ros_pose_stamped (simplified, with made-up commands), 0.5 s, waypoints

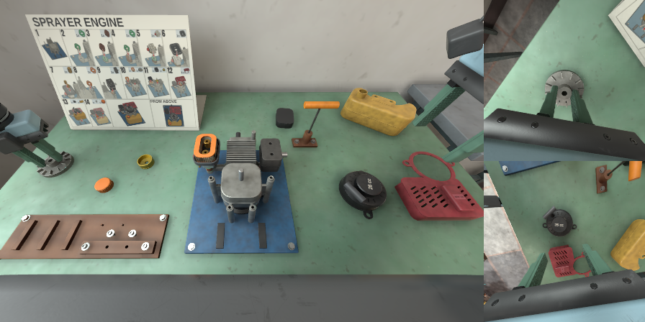R 413 -320 187, 0 0 -100, 100 3 0, 68. L 481 495 29, 0 0 -100, 50 -87 0, 26. Base. Head 0 54. Camera 212 0 399, 58 0 -81, 0 -100 0
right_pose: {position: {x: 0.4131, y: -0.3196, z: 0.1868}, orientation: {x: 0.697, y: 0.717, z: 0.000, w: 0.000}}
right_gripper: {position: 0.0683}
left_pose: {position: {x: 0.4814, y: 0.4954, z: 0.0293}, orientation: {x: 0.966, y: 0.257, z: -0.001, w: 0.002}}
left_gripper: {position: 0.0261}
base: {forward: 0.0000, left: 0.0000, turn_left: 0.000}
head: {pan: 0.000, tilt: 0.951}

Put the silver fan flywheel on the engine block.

right_pose: {position: {x: 0.4131, y: -0.3190, z: 0.1871}, orientation: {x: 0.697, y: 0.717, z: 0.000, w: 0.000}}
left_pose: {position: {x: 0.4710, y: 0.4394, z: 0.0698}, orientation: {x: 0.984, y: 0.178, z: 0.000, w: -0.001}}
left_gripper: {position: 0.0000}
base: {forward: 0.0001, left: 0.0000, turn_left: 0.000}
